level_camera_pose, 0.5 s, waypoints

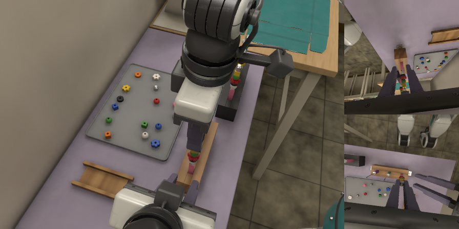R 53 434 281, 0 100 0, -34 0 -94, 12. L 33 494 223, 24 71 66, -94 1 33, 28. Base. Camera 605, 2 79 61, 100 -3 0
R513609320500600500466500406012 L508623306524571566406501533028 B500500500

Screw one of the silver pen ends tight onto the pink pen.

R513611320500600500466500406000
